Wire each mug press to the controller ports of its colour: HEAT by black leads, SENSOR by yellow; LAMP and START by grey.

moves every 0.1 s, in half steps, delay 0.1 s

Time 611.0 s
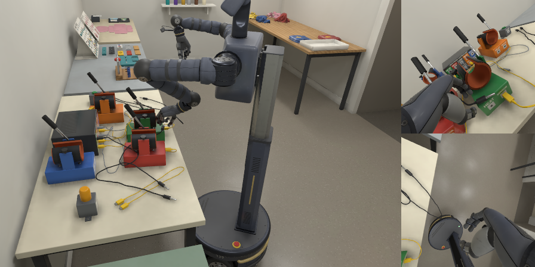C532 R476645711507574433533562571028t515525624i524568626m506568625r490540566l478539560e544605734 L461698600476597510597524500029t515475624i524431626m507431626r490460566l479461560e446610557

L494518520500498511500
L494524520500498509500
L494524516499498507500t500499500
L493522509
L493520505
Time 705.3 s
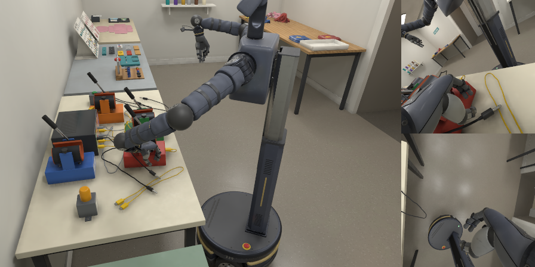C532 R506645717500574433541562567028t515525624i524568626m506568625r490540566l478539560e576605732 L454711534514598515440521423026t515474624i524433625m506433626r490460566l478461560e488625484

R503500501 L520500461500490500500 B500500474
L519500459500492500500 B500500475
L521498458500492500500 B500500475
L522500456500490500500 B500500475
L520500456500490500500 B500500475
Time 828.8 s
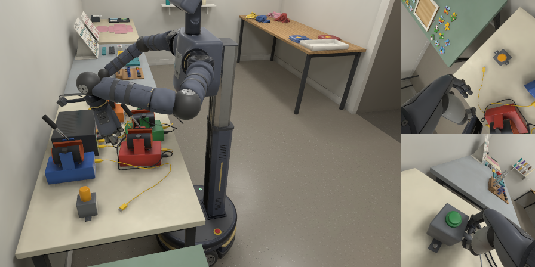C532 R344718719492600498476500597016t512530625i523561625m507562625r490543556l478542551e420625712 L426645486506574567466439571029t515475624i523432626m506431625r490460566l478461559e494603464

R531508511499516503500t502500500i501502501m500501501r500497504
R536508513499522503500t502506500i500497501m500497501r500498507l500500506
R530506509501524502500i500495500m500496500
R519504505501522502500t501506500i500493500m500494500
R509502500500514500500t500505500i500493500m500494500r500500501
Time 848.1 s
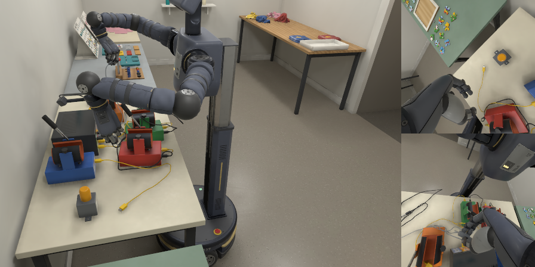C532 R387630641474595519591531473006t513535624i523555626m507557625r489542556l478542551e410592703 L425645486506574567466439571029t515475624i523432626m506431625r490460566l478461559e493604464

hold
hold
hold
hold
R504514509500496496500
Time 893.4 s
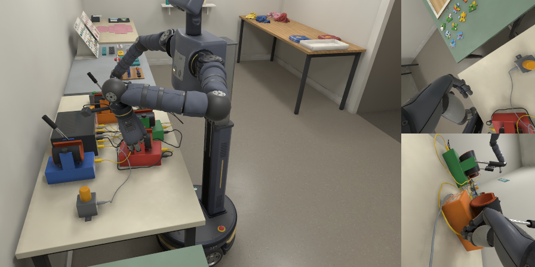C532 R364714685464582456537469412000t514545625i524548625m503546625r490543556l478542551e418624712 L446645474495574567455439565029t515475624i523432626m506431625r490460566l478461559e517604464

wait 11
R500498500497498497500t502516494i497492497m502493496r500500501l500500501
R501498502494498496500t501504497i499501499m502502498r500500503l501498502
R499500503491500495500t501491500i501511502m501511500r500498508l500499504
R498502501489500494500t500487499i500513500m500515500r500499506l500498505
R500500500488500492500t500488500i500508499l500499504
R500500500485498491500i500511500r500500502l500500502
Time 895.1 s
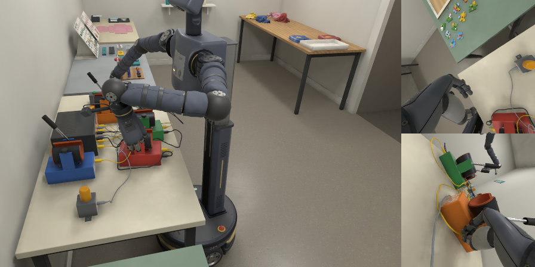C532 R364714685468581450537462415002t515538624i524555627m506555625r490541562l478540555e417628709 L446645474495574567455439565029t515475624i523432626m506431625r490460566l478461559e517604464

R498500501485498491500i500505499r500500502l501500502
R499500498487500490500i500503500
R500504496491500495500r500500502
R499510492r500499501l500500502
R496512491500500500500
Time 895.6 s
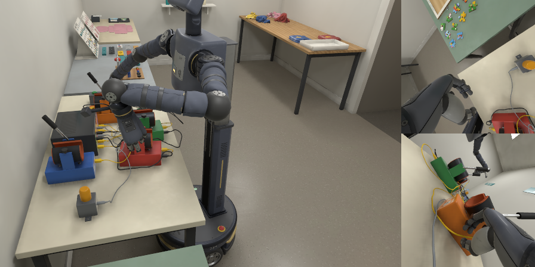C532 R364714685474576441534450421016t515531624i524563625m506562625r490541565l479539558e414639701 L446645474495574567455439565029t515475624i523432626m506431625r490460566l478461559e517604464

R497508493
R497508493
R498508494
Rt500504500i500496500m500498501
Ri500495500m500497501
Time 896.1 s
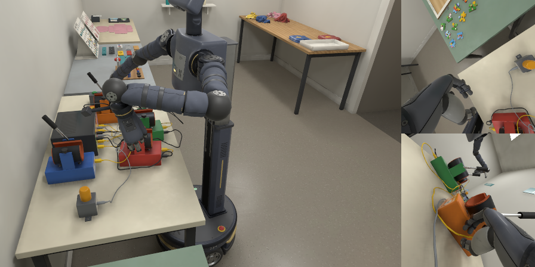C532 R363715684474576440534449421016t515531624i524563625m506561624r490540566l479539560e414642699 L447645474495574567455439565029t515475624i523432626m506431625r490460566l478461559e517604464

Rt500504500i500495500m500497501
R499504498t500504500i500495500m500496500
Rt500504500i500495500m500496500
Rt500504500i500494500m500495500
Rt500504500i500494500m500495500
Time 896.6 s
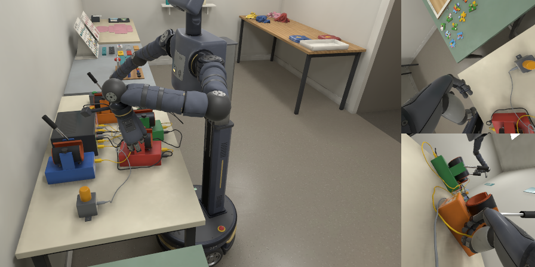C532 R363716683474576440534450421003t515537624i524555626m506555625r490540566l479539560e414643698 L446645474495574567455439565029t515475624i523432626m506431625r490460566l478461559e517604464

Rt499504500i500494499m500495500
Rt499505500i499494499m500495500
Rt499506500m500494500
Rt500507500m500495499
Rt501510497i499496499m500494497l500500499
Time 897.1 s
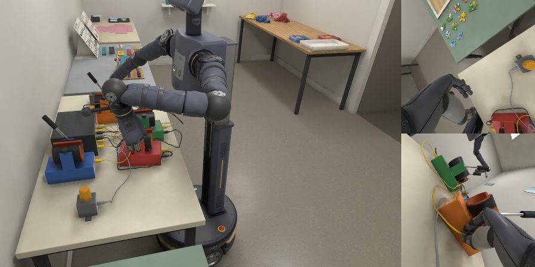C532 R363716683474576441534450421000t515539626i524549625m506551627r490540566l479539560e414643698 L446645474495574567455439565029t515475624i523432626m506431625r490460566l478461559e517604464

Rt501518494i497492497m499491495r500500497l500500497
Rt502525491i496490496m498488493l501500497
Rr500500497
Ri497490496r500500497l501501498
R499500503l501500498
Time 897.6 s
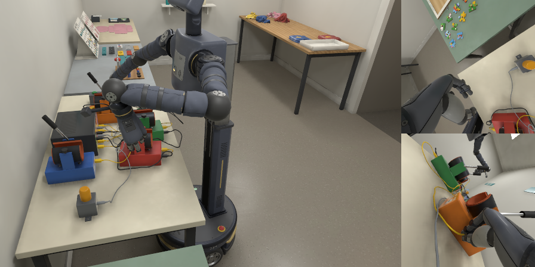C532 R363716683474576441534450421000t514541626i523549625m506549626r490540563l479539557e414642698 L446645474495574567455439565029t515475624i523432626m506431625r490460566l478461559e517604464

Rr500500497l500500498
R499502503r500500497l500500498
Rl500500498
Rr500501498l500501498
Rr499501498l500501498
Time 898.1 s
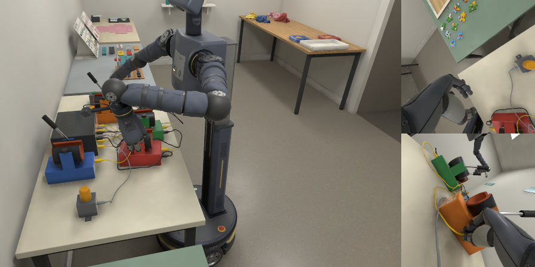C532 R363717684474576441534450421000t515541626i523549625m506549626r491540559l479540554e414645696 L446645474495574567455439565029t515475624i523432626m506431625r490460566l478461559e517604464

hold
Rr499501499l500501499
Rl500501499
Rr500502499
hold
R499498503
R497490508508502503500
R497482512513506505500e503410566
R497472519517508508500
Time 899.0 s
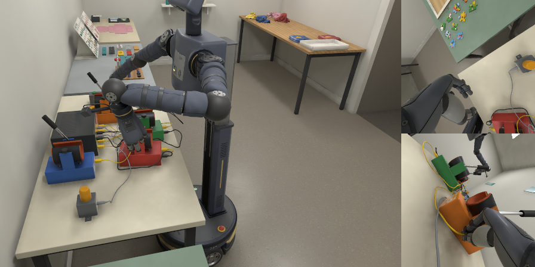C532 R362716684474577442534452419000t515541626i523549625m506549626r490543556l478542551e414641699 L446645474495574567455439565029t515475624i523432626m506431625r490460566l478461559e517604464

R496470521520508506500
R495466524523508508500
R496464521523508508500
R496464521520508506500
R496464521519510503500
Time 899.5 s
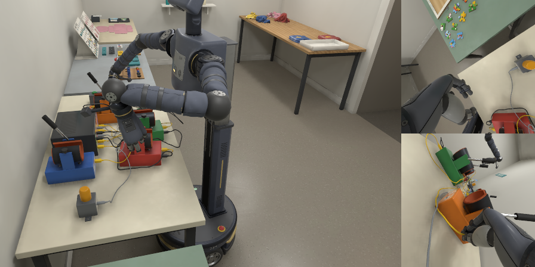C532 R361708691464585460530470409000t515541626i523549625m506549626r490543556l478542551e419619714 L446645474495574567455439565029t515475624i523432626m506431625r490460566l478461559e517604464

R496464521519510498500
R496464521517510495500
R498464520515510494500
R502464519515510494500
R507464517517510493500
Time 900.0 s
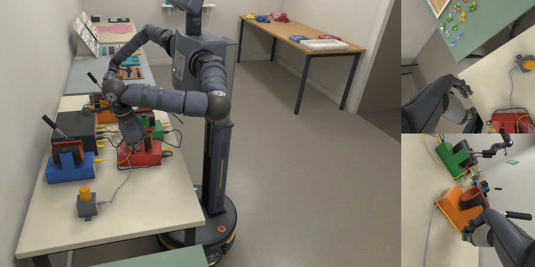C532 R360698697463591480520487403000t515541626i523549625m506549626r490543556l478542551e430607722 L446645474495574567455439565029t515475624i523432626m506431625r490460566l478461559e517604464

R511462515514508492500
R515462513510508489500
R516464513510508489500
R517468510509508490500
R517470508507506491500
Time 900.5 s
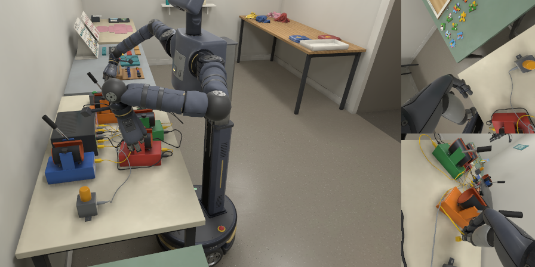C532 R363689701470595493513496401000t515542626i524549625m506549626r490543556l478542551e437602725 L446645474495574567455439565029t515475624i523432626m506431625r490460566l478461559e517604464

R513478505506504493500
R506490504
hold
hold
hold
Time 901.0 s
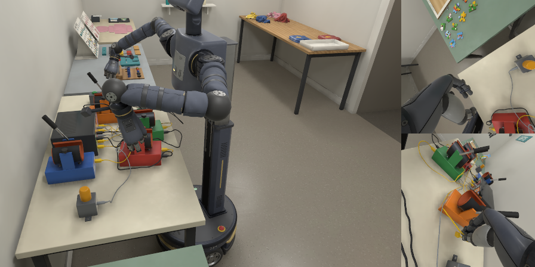C532 R366685703474596498509500400000t515542626i524549625m506549626r490543556l478542551e441599727 L446645474495574567455439565029t515475624i523432626m506431625r490460566l478461559e517604464

hold
hold
hold
hold
hold
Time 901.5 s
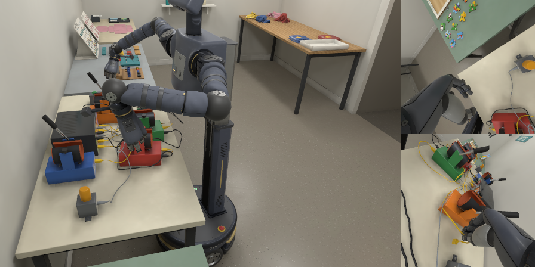C532 R366685703474597498509500400000t515542626i524549625m506549626r490543556l478542551e441599727 L446645474495574567455439565029t515475624i523432626m506431625r490460566l478461559e517604464

hold
R499498498 B500500499
R498498496 L498500501 B500500498
R498500496 L496500502 B500500496
R496500495500498500500 L493500503500502500500 B500500493
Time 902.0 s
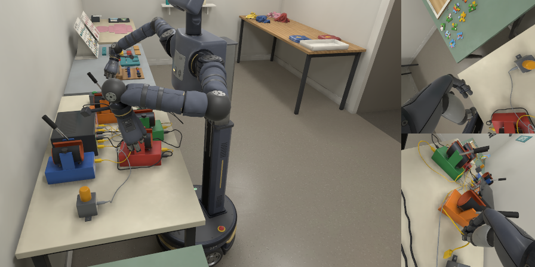C532 R366685703474596498509500400000t515542626i524549625m506549626r490543556l478542551e441600727 L446645475495574567455439565029t515475624i523432626m506431625r490460566l478461559e516604464

R495500493 L491500504 B500500491
R492498491500498500500 L491500504500502500500 B500500489
R489498485500496500500 L493500505500502500500 B500500488
R486498482 L493500505 B500500486
R483500477500496500500 L493500503500502500500 B500500484
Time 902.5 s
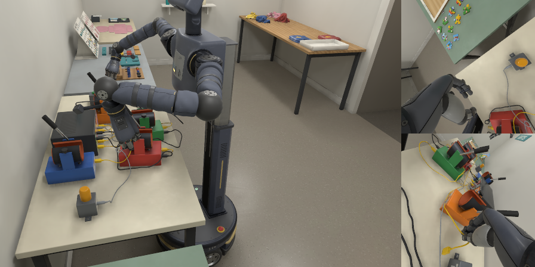C532 R368685705474596498508500400000t515542626i524549625m506549626r490543556l478542551e444601729 L439645478499574567459439567029t515475624i523432626m506431625r490460566l478461559e508604464

R483500475500494500500 L493500503 B500500482
R481500471500494500500 L493498505 B500500481
R477500466500494500500 L495498504500502500500 B500500481
R473500464500492500500 L494500502 B500500480
R473498462500492500500 L494500502 B500500478
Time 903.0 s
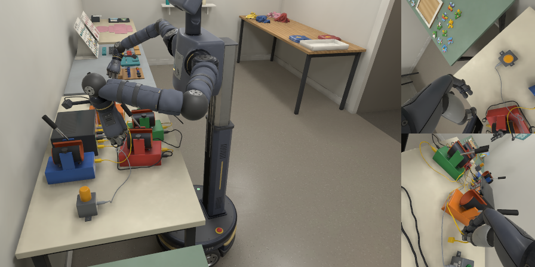C532 R369685707474597498506500400000t515542626i524549625m506549626r490543556l478542551e446603731 L430645484504574567464439570029t515475624i523432626m506431625r490460566l478461559e498604464

R473498462500492500500 L495500504 B500500477
R473500462500492500500 L495500504 B500500476
R469500459500490500500 L497500503500502500500 B500500476
R468498457500490500500 B500500476
R468498455500490500500 B500500476
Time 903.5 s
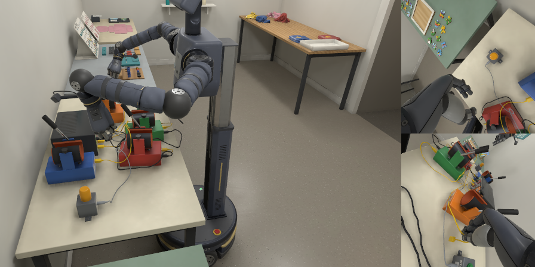C532 R370685708474597499505500400000t515542626i524549625m506549626r490543556l478542551e450608734 L417645492511574566471439574029t515475624i523432626m506431625r490460566l478461559e482604466

R468498455500490500500 B500500476
R468500455500492500500 B500500476
R468500455500492500500 B500500477
R468500455500490500500 B500500477
R468498455500490500500e460506483 L502500499 B500500478
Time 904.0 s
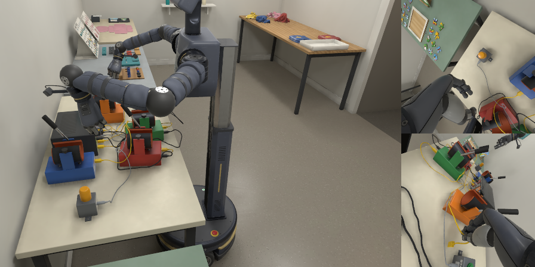C532 R370685708474597499505500400000t515542626i524549625m506549626r490543556l478542551e451612735 L407645501517574565478439576029t515475624i523432626m506431625r490460566l478461559e470604469

R468498457500492500500 L503500497 B500500479
R469498459501492502500 L505498496500498500500 B500500481
R472500460501492502500 L505498496 B500500482
R473500464500492500500 L505500496 B500500483
R477500466500492500500 L503500497 B500500484
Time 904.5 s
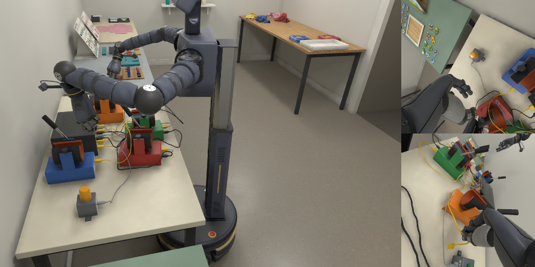C532 R369685707474597499506500400000t515542626i523549625m506549626r490543556l478542551e451614734 L401645507521574564483439577029t515475624i523432626m506431625r490460566l478461559e463604471

R478500468500492500500 L503500497500498500500 B500500486
R478498470500494500500 L505500496 B500500488
R481498471500496500500 L508500492 B500500490
R483498475500496500500 L508500492500498500500 B500500492
R487500480500496500500 L508500492 B500500494
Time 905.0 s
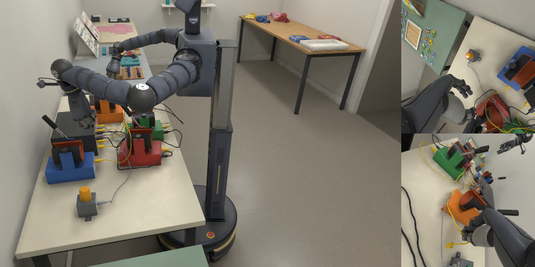C532 R368685706474597498507500400000t515542626i523549625m506549626r490543556l478542551e450615733 L397645511524574563486439578029t515475624i523432626m506431625r490460566l478461559e457604473

R488500483500496500500 L506500493500498500500 B500500496
R491500489 L506500493
R493500490500498500500 L506500493500498500500
R497500493 L506500493
R498500494500498500500 L507500495
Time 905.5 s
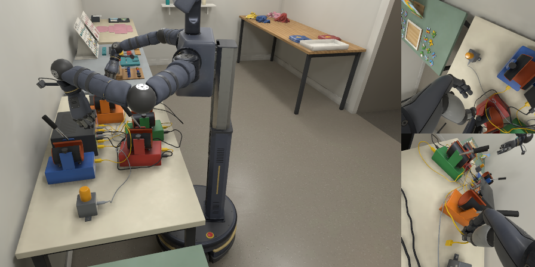C532 R367685704475597498508500400000t515542626i523549625m506549626r490543556l478542551e448616732 L398645511523574563485439578029t515475624i523432626m506431625r490460566l478461559e458604472

hold
L500498500
hold
hold
hold
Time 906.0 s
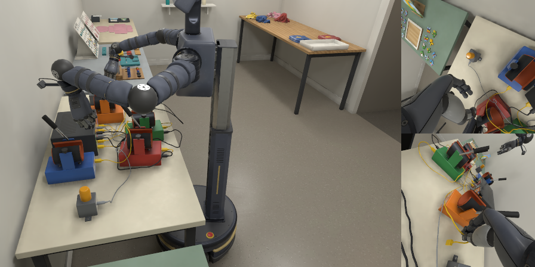C532 R366685703475597498509500400000t515542626i523549625m506549626r490543556l478542551e448616732 L398645510523574563485439578029t515475624i523432626m506431625r490460566l478461559e459604472

R519496494501500497500
R537494490500500496500
R547494488499500494500
R551494487500500491500
R550494485500500491500
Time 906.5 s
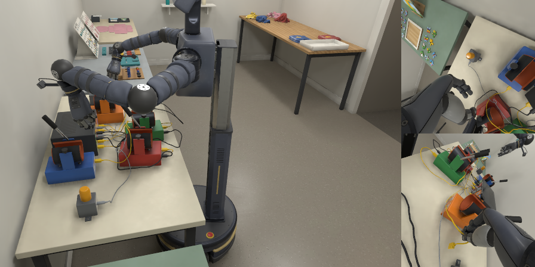C532 R373684701477597498509500400000t515542626i523549625m506549626r490543556l478542551e452615734 L398645510523574563485439578029t515475624i523432626m506431625r490460566l478461559e459604472

R547494484500500491500
R549496481500500491500
R547496477500500491500
R548498475499500494500
R545498474499500494500
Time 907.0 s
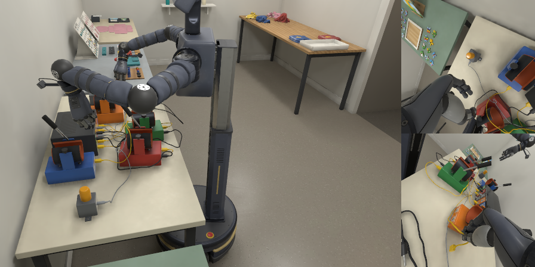C532 R386683696485599499509500400000t515542626i523549625m506549626r490543556l478542551e460612738 L398645510523574563485439578029t515475624i523432626m506431625r490460566l478461559e459604472

R545500472499500494500
R544500470500500496500
R542500466500500496500
R540500465499500494500
R540502465499500494500
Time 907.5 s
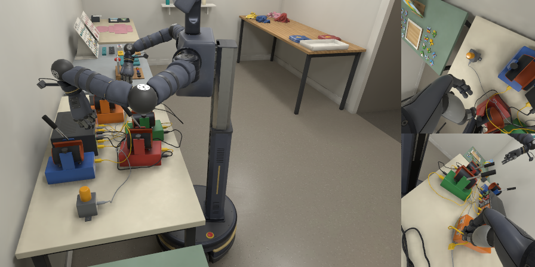C532 R398683688490599499509500400000t515542626i523549625m506549626r490543556l478542551e467611740 L398645510523574563485439578029t515475624i523432626m506431625r490460566l478461559e459604472

R540502465499500494500
R535502470500500496500
R526502475500500496500
R516502487
hold
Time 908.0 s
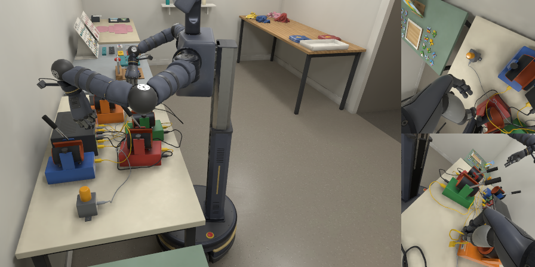C532 R408684680495600499509500400000t515542626i523549625m506549626r490543556l478542551e469610741 L398645510523574563485439578029t515475624i523432626m506431625r490460566l478461559e459604472

hold
hold
hold
hold
hold
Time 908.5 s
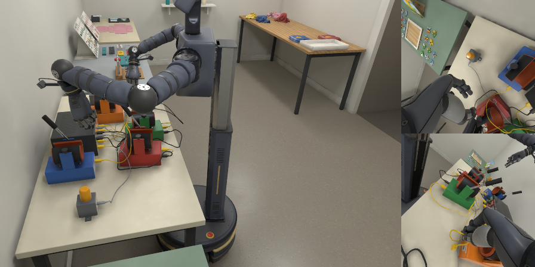C532 R409684679495600499509500400000t515542626i523549625m506549626r490543556l478542551e469610741 L398645510523574563485439578029t515475624i523432626m506431625r490460566l478461559e459604472

hold
hold
hold
hold
hold
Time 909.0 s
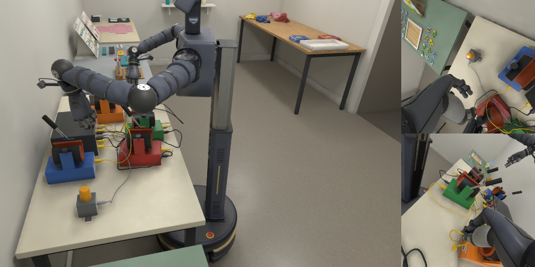C532 R409684679495600499509500400000t515542626i523549625m506549626r490543556l478542551e469610741 L398645510523574563485439578029t515475624i523432626m506431625r490460566l478461559e459604472

hold
hold
hold
hold
hold
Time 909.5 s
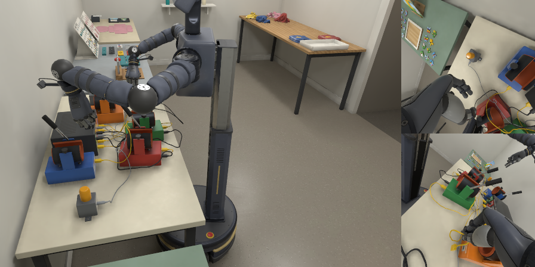C532 R409684679495600499509500400000t515542626i523549625m506549626r490543556l478542551e469610741 L398645510523574563485439578029t515475624i523432626m506431625r490460566l478461559e459604472

hold
hold
hold
hold
hold
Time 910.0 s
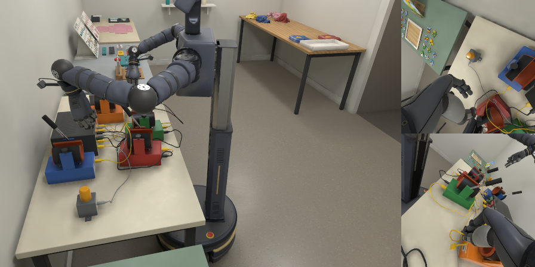C532 R409684679495600499509500400000t515542626i523549625m506549626r490543556l478542551e469610741 L398645510523574563485439578029t515475624i523432626m506431625r490460566l478461559e459604472

hold
hold
hold
hold
hold
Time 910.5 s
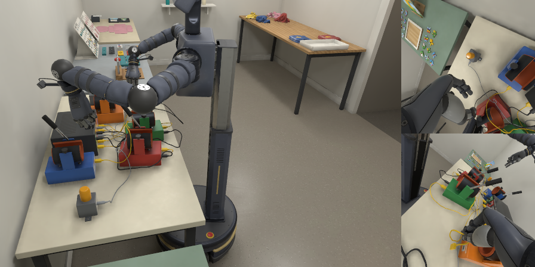C532 R409684679495600499509500400000t515542626i523549625m506549626r490543556l478542551e469610741 L398645510523574563485439578029t515475624i523432626m506431625r490460566l478461559e459604472

hold
hold
hold
hold
hold
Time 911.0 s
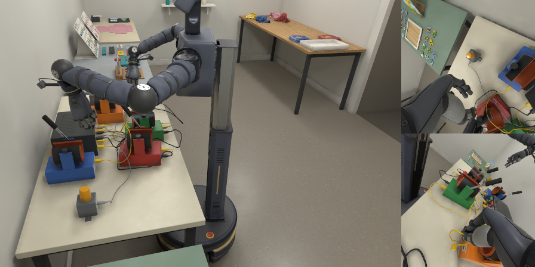C532 R409684679495600499509500400000t515542626i523549625m506549626r490543556l478542551e469610741 L398645510523574563485439578029t515475624i523432626m506431625r490460566l478461559e459604472

hold
hold
hold
hold
hold
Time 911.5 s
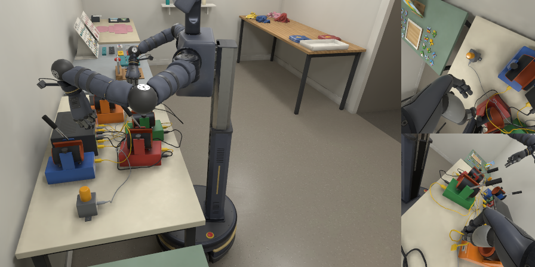C532 R409684679495600499509500400000t515542626i523549625m506549626r490543556l478542551e469610741 L398645510523574563485439578029t515475624i523432626m506431625r490460566l478461559e459604472

hold
hold
hold
hold
hold
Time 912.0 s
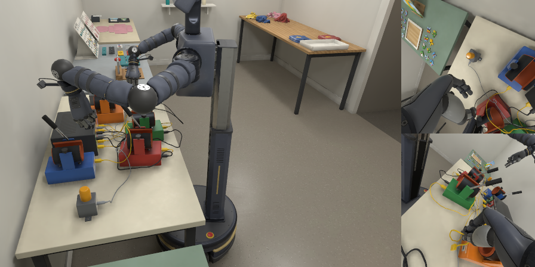C532 R409684679495600499509500400000t515542626i523549625m506549626r490543556l478542551e469610741 L398645510523574563485439578029t515475624i523432626m506431625r490460566l478461559e459604472

hold
hold
hold
hold
hold
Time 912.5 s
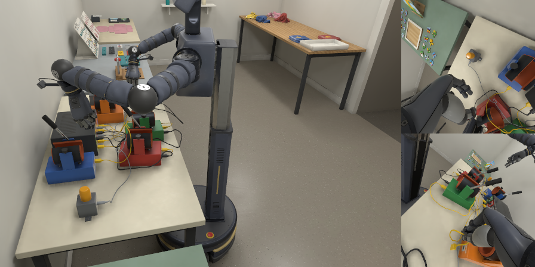C532 R409684679495600499509500400000t515542626i523549625m506549626r490543556l478542551e469610741 L398645510523574563485439578029t515475624i523432626m506431625r490460566l478461559e459604472

hold
hold
hold
hold
hold
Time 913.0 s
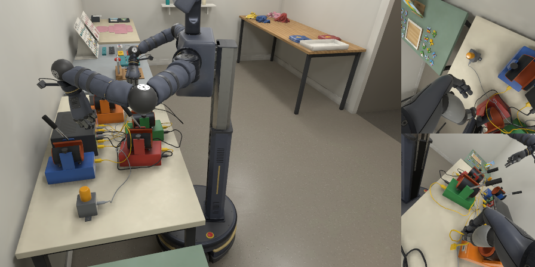C532 R409684679495600499509500400000t515542626i523549625m506549626r490543556l478542551e469610741 L398645510523574563485439578029t515475624i523432626m506431625r490460566l478461559e459604472

hold
hold
R502502499
R511510495t504535483i495483492m498484490r500500501l500500501
R521522493501500497500t508551468i491476486m496476483
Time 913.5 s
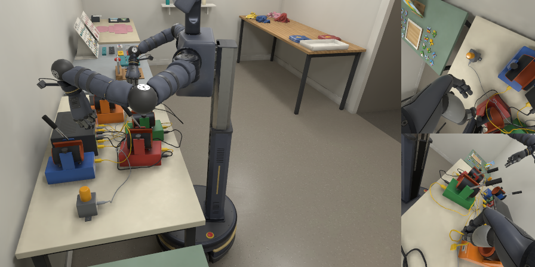C532 R409684679495600499509500400000t515542626i523549625m506549626r490543556l478542551e469610741 L398645510523574563485439578029t515475624i523432626m506431625r490460566l478461559e459604472

R527528493502500495500t509555461i490473483m496473480
R530528494501500493500t509555461r500500499l501500500
R531528495i489474484
R531528495499500498500l500500499
R532528497499500498500
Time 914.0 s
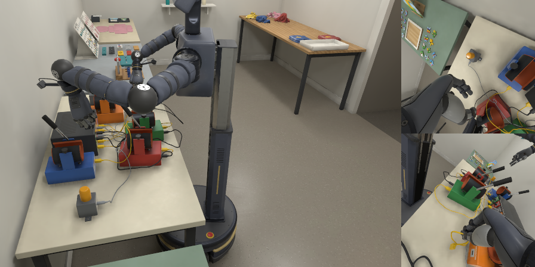C532 R416691678499600500509500400000t515544625i524548625m506549626r490543556l478542552e471611741 L398645510523574563485439578029t515475624i523432626m506431625r490460566l478461559e459604472

R532528499
R533528501
R534526503r500501500
R534526503
R533528501
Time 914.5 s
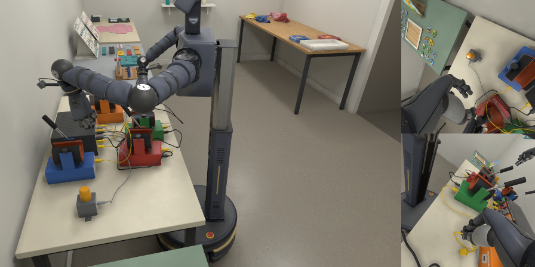C532 R425699677500600500509500400000t516544625i525548625m506549626r490543556l478542551e474612742 L398645510523574563485439578029t515475624i523432626m506431625r490460566l478461559e459604472

R531528502
R530528504
R530530504
R529530502
R529530501
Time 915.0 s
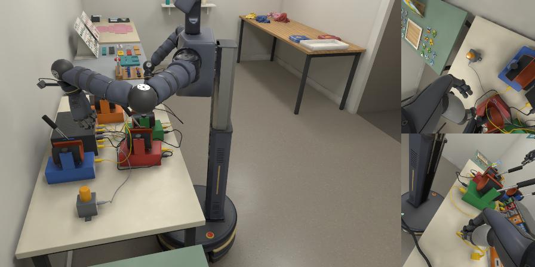C532 R433706678500600500509500400000t516544625i525548625m506549626r490543556l478542551e477612742 L398645510523574563485439578029t515475624i523432626m506431625r490460566l478461559e459604472

R528532503
R525534502
R525534502
R525536502
R522534501
